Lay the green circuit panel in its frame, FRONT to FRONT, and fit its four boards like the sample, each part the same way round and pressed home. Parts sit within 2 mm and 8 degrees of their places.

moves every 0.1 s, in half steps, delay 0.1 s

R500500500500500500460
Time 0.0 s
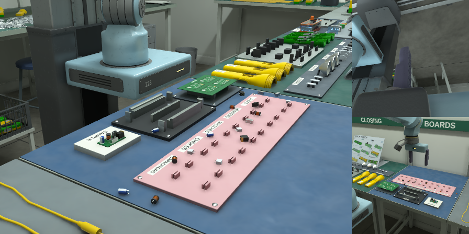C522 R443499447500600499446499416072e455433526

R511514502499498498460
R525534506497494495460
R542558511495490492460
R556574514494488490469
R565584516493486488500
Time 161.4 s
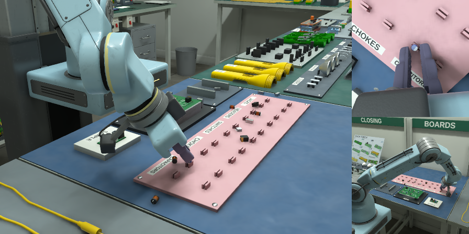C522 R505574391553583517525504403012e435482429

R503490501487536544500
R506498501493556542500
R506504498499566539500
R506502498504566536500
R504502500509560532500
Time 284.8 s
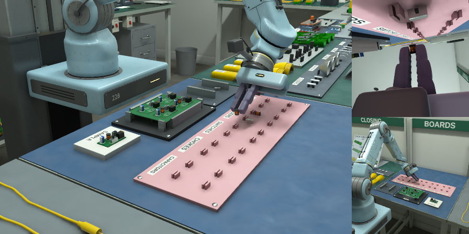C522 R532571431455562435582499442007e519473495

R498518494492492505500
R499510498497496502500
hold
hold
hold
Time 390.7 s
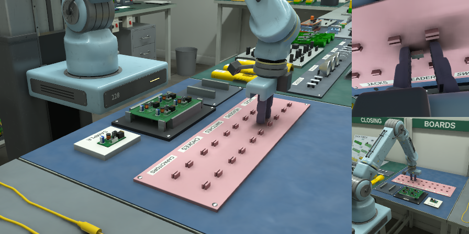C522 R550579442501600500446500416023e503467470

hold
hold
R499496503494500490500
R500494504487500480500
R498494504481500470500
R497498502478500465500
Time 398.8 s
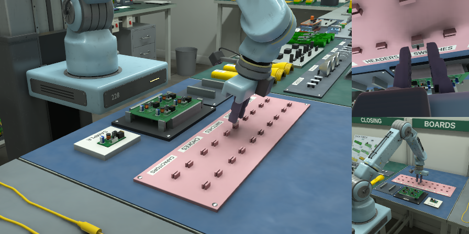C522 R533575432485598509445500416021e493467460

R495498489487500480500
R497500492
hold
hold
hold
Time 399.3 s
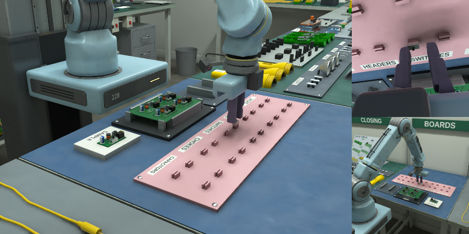C522 R532575430500600500446500416021e488462461

R499504498499500498500
R499508498
hold
hold
R500500500500500500479
hold
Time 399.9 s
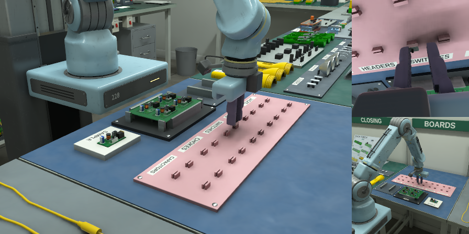C522 R532576430501600499446500416021e488462460

hold
hold
hold
hold
hold
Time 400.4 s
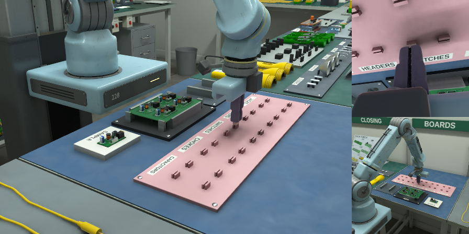C522 R532576430501600499446500416002e488462460

hold
R500486500
R498472501
R483458503
R467454507
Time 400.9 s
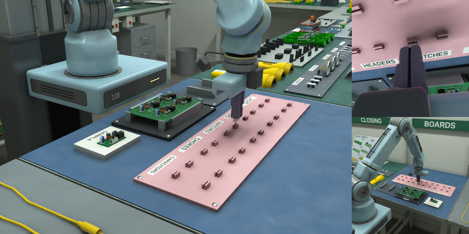C522 R532573430501600499446500416001e487461461

R439462515
R412474522
R397484525
R396494526
R400500525
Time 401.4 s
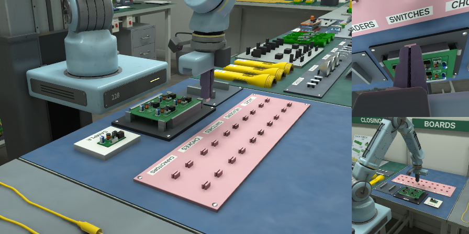C522 R514564434501600499446500416001e474450467

R402504524
R416512520
R434522516501498502500
R461528510
R482532505
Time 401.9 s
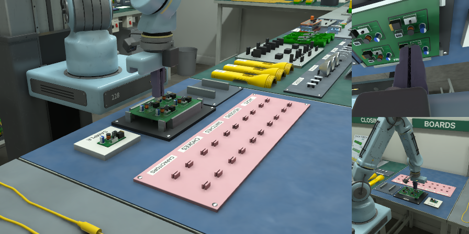C522 R490567440501600499446500416001e462444469

R496520500
R498508501
hold
hold
hold
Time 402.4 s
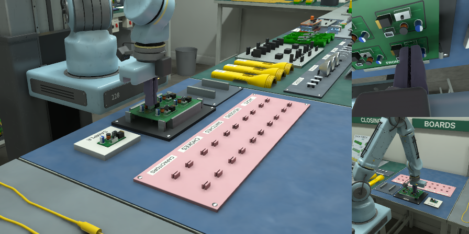C522 R487571440500600499446500416001e464446467

hold
R502504499499500498500
R500506500
R500506500
R499508498
R499510498
R500500500
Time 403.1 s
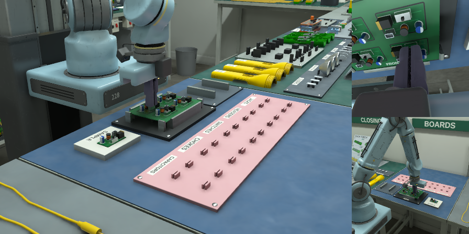C522 R488572440501600499446500416001e464447466

hold
hold
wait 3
R499500498
hold
hold
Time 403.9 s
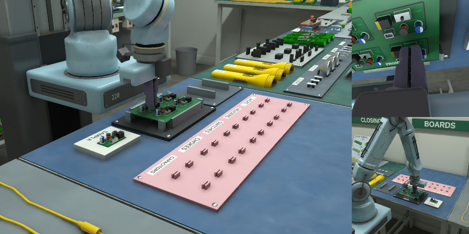C522 R488572440501600499446500416001e464447466

R500502500
R500504500
R500506500
R500506500
R500506500
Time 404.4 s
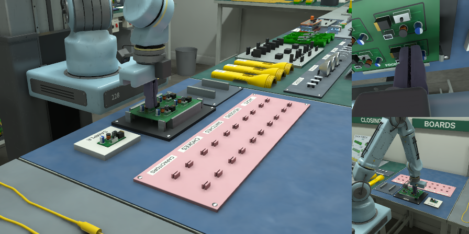C522 R488572440501600499446500416001e464447466

hold
R500506500
hold
hold
R500504500
R501500502500500500510
R501500502500500500507
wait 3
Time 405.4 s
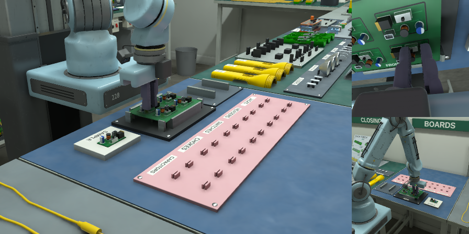C522 R488573440501600499446500416013e464447466

hold
R500498500
R501492502
R501476502
R502458503500500500517
R509442511
R518434522500500500527
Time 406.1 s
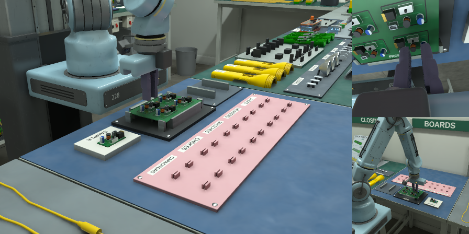C522 R488566441501600499446500416016e462444470

R541440545
R562454568
R575470581
R577482584501502502500
R578488583
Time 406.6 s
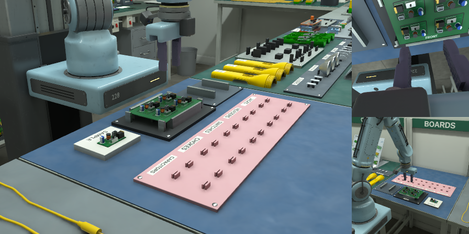C522 R502553457501600499446500416040e461437486

R574490579
R567490572
R558492562
R543494546
R530496533
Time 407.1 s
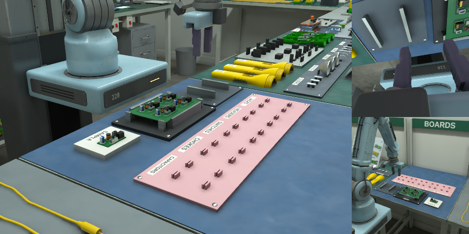C522 R520550477501600499446500416040e470437494

R515498516
R506500506
hold
hold
hold
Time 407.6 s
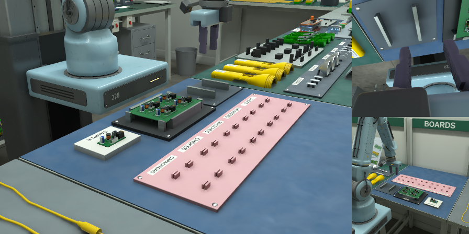C522 R523550480501600499446500416040e471437496

hold
hold
hold
hold
hold
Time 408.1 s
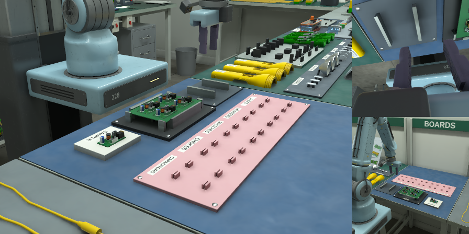C522 R523550480501600499446500416040e471437496

done
